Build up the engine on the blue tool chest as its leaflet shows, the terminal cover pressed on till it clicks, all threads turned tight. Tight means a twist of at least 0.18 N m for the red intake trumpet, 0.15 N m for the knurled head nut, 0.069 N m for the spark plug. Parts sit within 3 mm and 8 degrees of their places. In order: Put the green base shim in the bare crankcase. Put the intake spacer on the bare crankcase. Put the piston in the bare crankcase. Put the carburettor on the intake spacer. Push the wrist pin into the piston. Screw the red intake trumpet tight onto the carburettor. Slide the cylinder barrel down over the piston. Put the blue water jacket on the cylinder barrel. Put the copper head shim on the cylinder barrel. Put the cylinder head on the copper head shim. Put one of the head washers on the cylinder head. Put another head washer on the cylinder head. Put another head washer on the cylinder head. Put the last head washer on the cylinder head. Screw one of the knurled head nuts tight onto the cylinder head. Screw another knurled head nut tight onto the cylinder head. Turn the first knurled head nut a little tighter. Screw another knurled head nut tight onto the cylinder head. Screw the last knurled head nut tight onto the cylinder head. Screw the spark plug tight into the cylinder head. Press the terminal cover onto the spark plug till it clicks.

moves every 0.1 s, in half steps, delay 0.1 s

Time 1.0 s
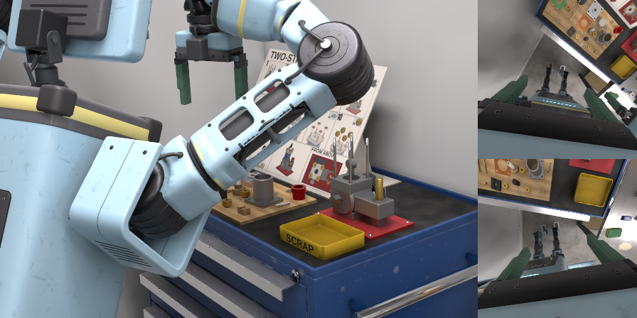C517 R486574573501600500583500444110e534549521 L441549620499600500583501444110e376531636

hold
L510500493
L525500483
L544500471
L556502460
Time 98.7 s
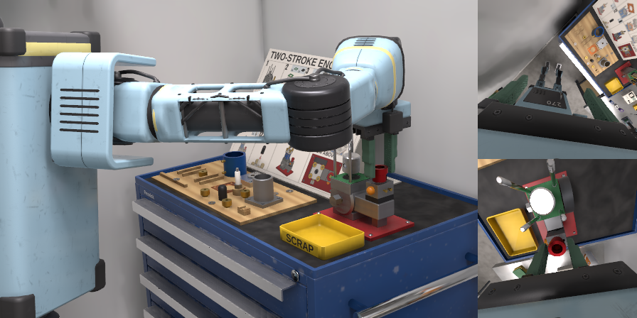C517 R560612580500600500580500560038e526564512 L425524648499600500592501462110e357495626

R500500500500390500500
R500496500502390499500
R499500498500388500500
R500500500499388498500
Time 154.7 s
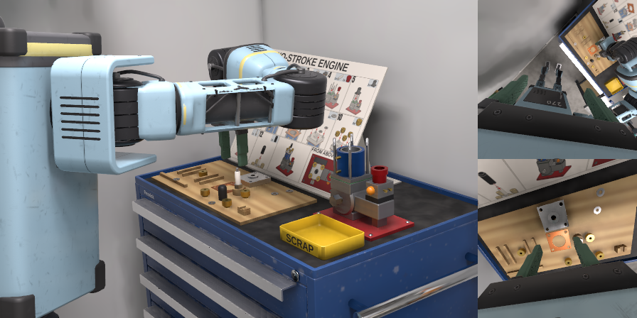C517 R493623648500600500552500414061e524574578 L425524648499600500592501462110e357495626

R500510500
R500512500
R500512500
R500510500
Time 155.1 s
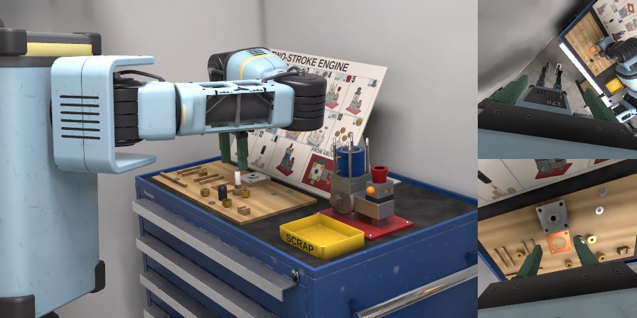C517 R493625648500600500552500414061e524575578 L425524648499600500592501462110e357495626

R500510500
R500510500
R500510500
R500510500
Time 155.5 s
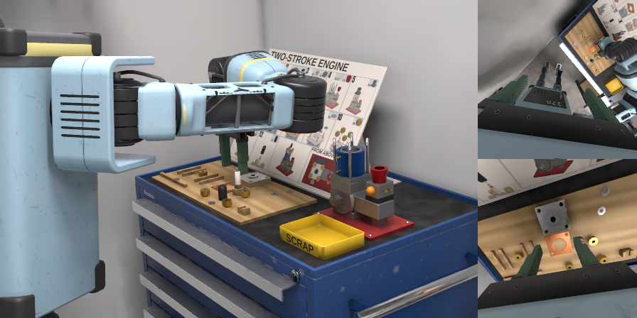C517 R493627648500600500552500414061e524576578 L425524648499600500592501462110e357495626

R500510500
R500510500
R500510500
R500510500
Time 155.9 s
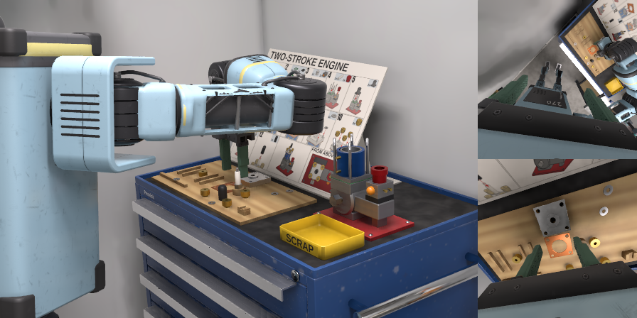C517 R493630648500600500552500414061e524577578 L425524648499600500592501462110e357495626

R500510500
R500510500
R500510500
R500510500
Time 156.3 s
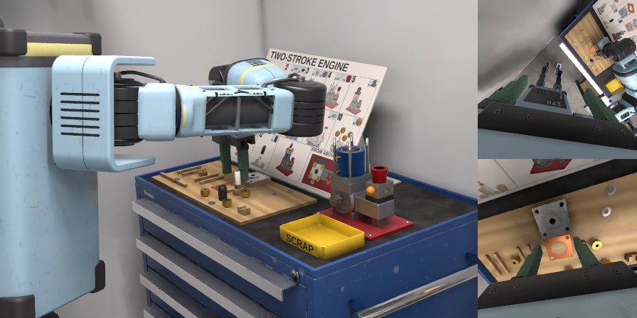C517 R493632648500600500552500414061e524578578 L425524648499600500592501462110e357495626

R500512500
R500512500
R500510500
R501508502
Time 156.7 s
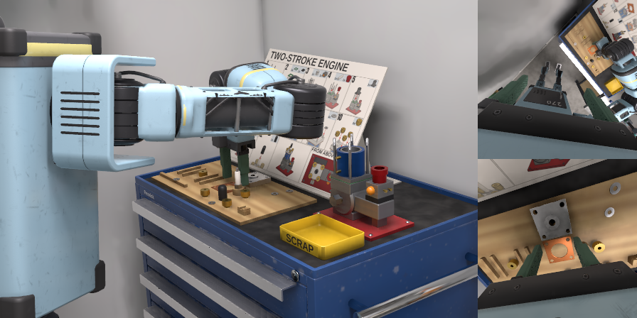C517 R493634648500600500552500414061e524579578 L425524648499600500592501462110e357495626

R500510500
R500510500
R500510500
R500508500
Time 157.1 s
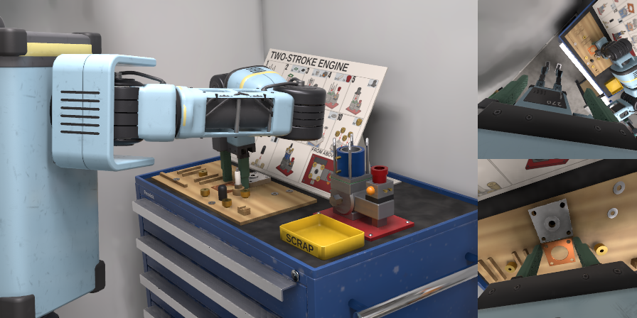C517 R493636649500600500552500414061e523580578 L425524648499600500592501462110e357495626

hold
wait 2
R500502500500500500484
hold
hold
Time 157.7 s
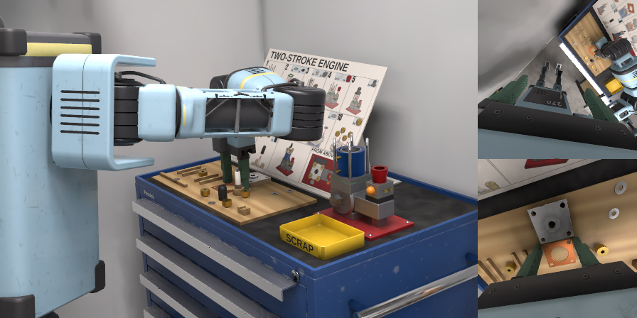C517 R493637649500600500552500414061e523580578 L425524648499600500592501462110e357495626

hold
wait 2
R500484500
R500462500
R500434500
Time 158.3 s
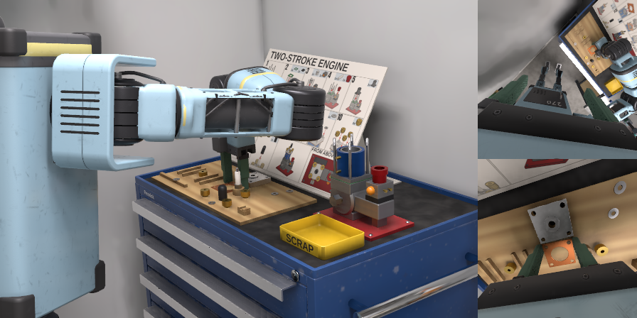C517 R493636649500600500552500414058e523580578 L426524648499600500592501462110e357495627

R501420497
R508424489e509462491
R519436475
R533464454
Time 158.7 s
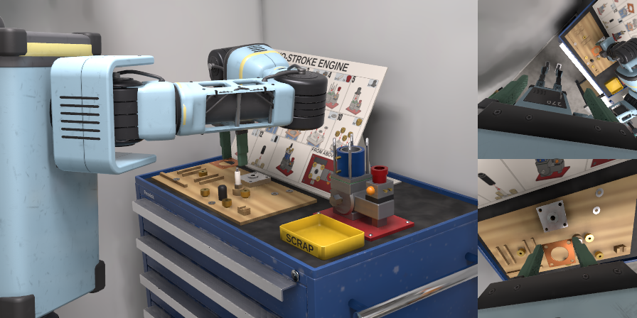C517 R494621648501600501552500414058e525573577 L425524648499600500592501462110e357495626

R546486436
R553506424
R554516421
R551532427
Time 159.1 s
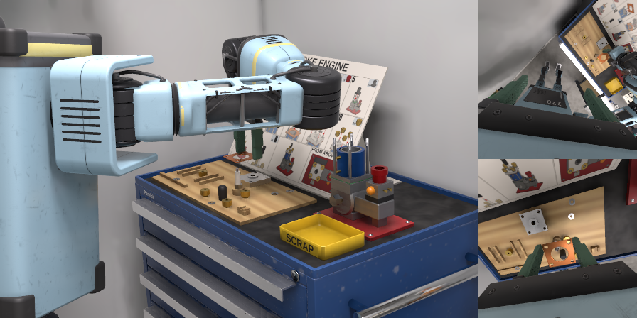C517 R503616635500600501552500414058e530571563 L425524648499600500592501462110e357495627

R543544440
R532548457
R520544472
R509538487
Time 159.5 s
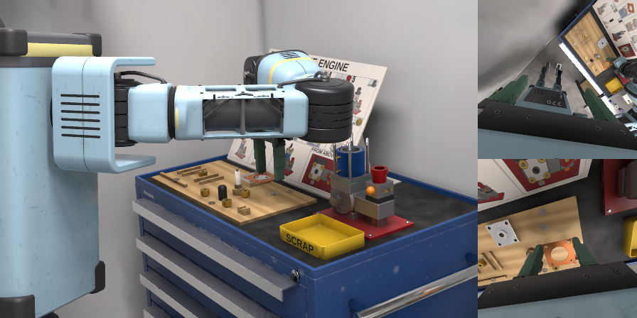C517 R512625622500600501552500414058e532573547 L426524647499600500592501462110e357495627

R504532494
R503528496
R500524500
R500514500
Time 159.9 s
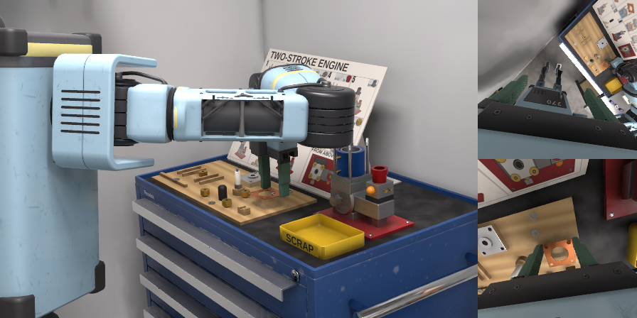C517 R514632620500600500552500414058e532574545 L425524648499600500592501462110e357495627

hold
hold
hold
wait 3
R497508499
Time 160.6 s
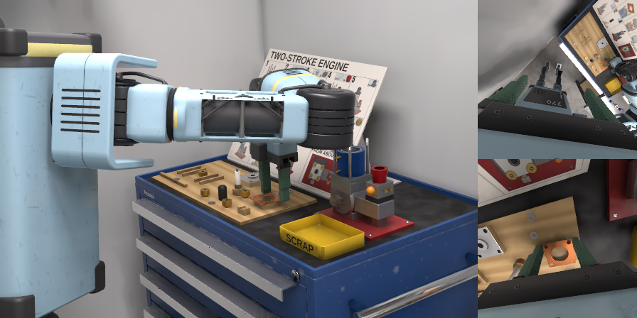C517 R514634620500600500552500414058e532575545 L425524648499600500592501462110e357495627

R497514499
R497514499499498503500
R500510500
R500506500500500500500
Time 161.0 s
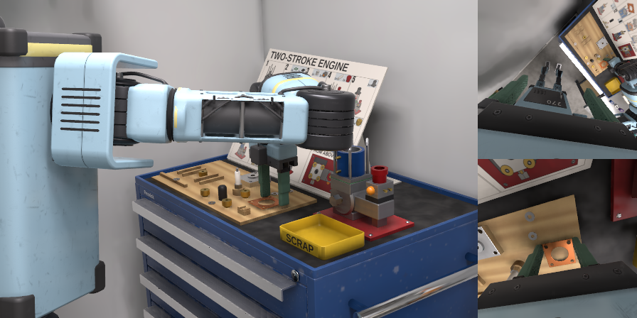C517 R513636619499600500552500415058e532576545 L425524648499600500592501462110e357495627

R500506500
hold
hold
hold
R500500500500500500500
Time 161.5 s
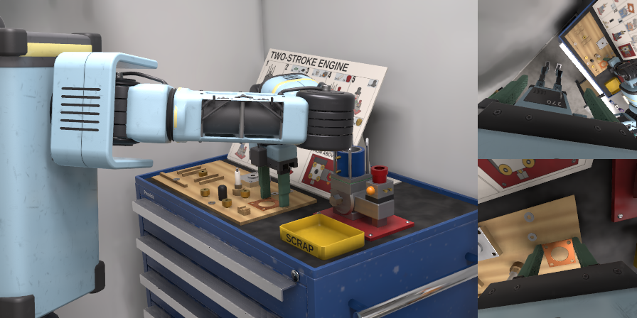C517 R513637619500600500552500415058e532576545 L425524648499600500592501462110e357495627

hold
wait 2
R500500500500500500510
R500500500500500500508
hold
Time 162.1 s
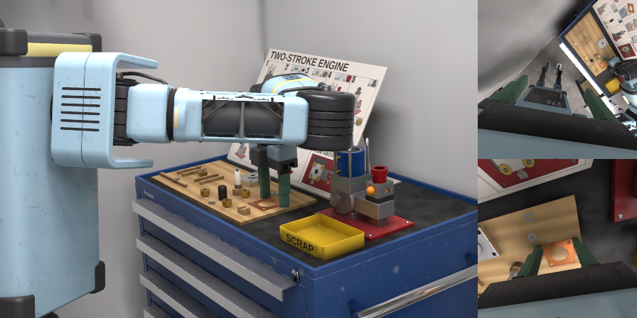C517 R513637619500600500552500415066e532576545 L425524648499600500592501462110e357495627

hold
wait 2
R500488500
R497478499
R493474495
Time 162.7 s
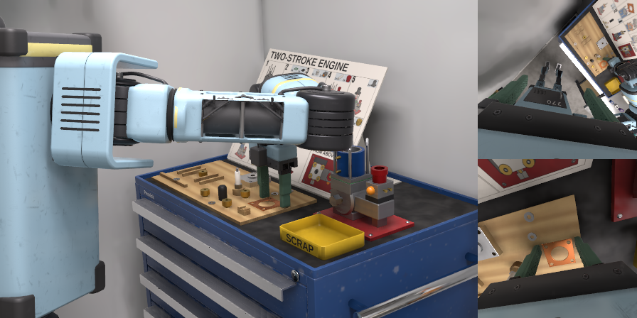C517 R513636619500600500552500415066e532576545 L426524648499600500592501462110e357495627

R487478491
R481486489
R481494489
R487500493
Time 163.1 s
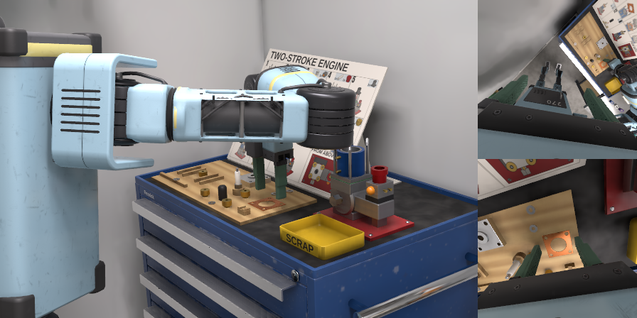C517 R511632618500600500552500415066e532574544 L425524648499600500592501462110e357495627

hold
hold
hold
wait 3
R500516500501500502500
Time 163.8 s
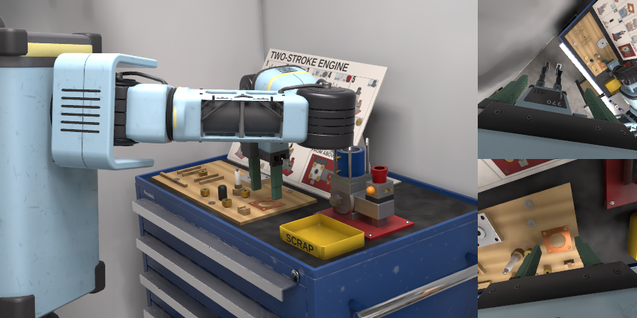C517 R509632617500600500552500415066e532574544 L425524648499600500592501462110e357495627

R500530500
R502530499
R500520500500498500500
R500510500
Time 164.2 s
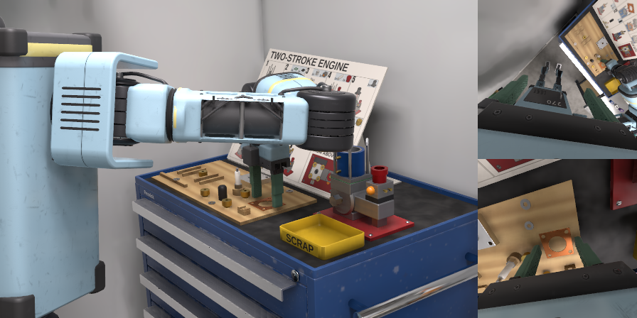C517 R509636617500600500552501415066e532576543 L426524648499600500592501462110e357495627

hold
hold
R500504500501500502479
hold
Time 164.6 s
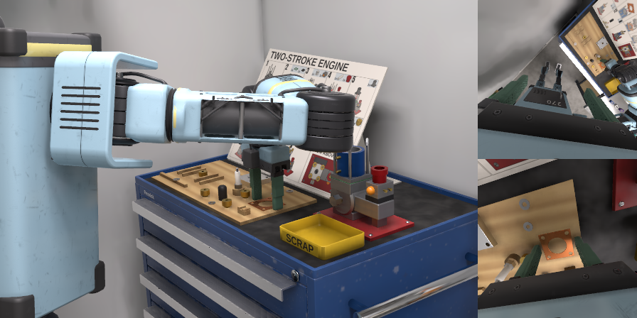C517 R509637617500600500553500415066e532576544 L425524647499600500592501462110e357495627

hold
hold
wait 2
R499482503
R501458502
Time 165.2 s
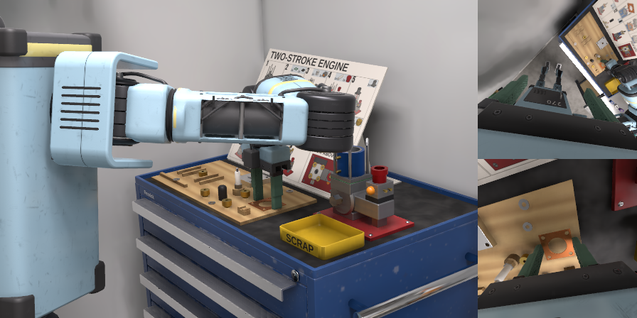C517 R509637617500600500553500415057e532576543 L425524647499600500592501462110e357495627

R511428495
R521410489
R537406481
R552408474
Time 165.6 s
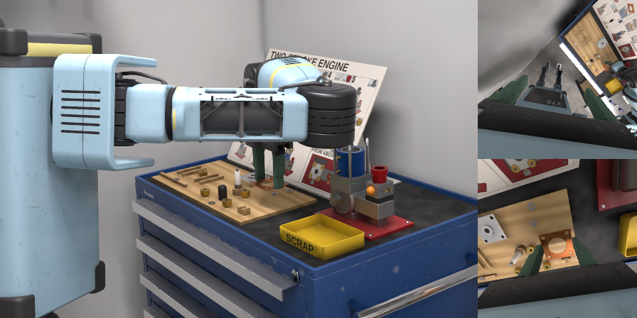C517 R511623616499600501553501415057e532572541 L425524648499600500592501462110e357495626

R557412471500498500500
R559412470
R564420467497498499500
R573432463
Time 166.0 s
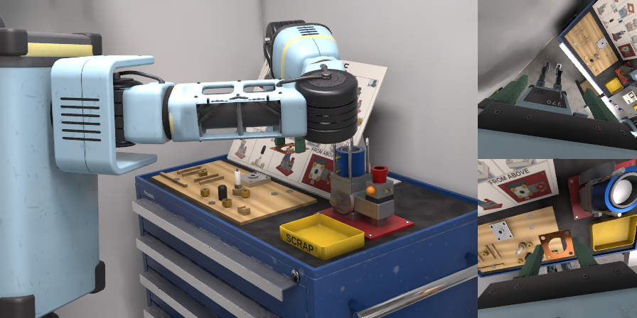C517 R523603610499600501554502416057e532567535 L426524648499600500592501462110e357495627

R583452460500498500500
R587470456
R576484459
R559492470
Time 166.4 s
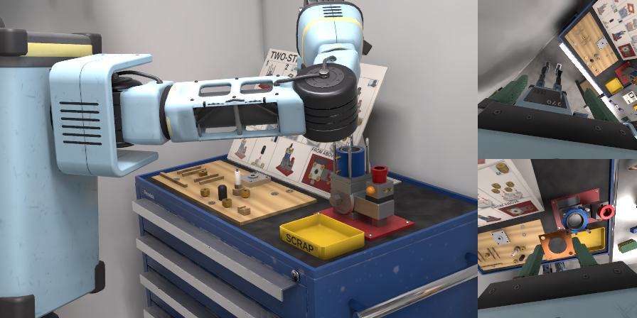C517 R541592601498600501555502416057e531565530 L425524648499600500592501462110e357495627

R538504483
R521514489
R511522495499500498500
R504524498
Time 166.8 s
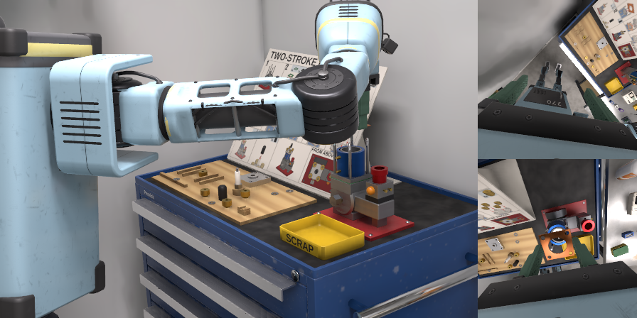C517 R550592596499600501555501416057e530565527 L425524648499600500592501462110e357495627

R500516500
hold
hold
hold
hold
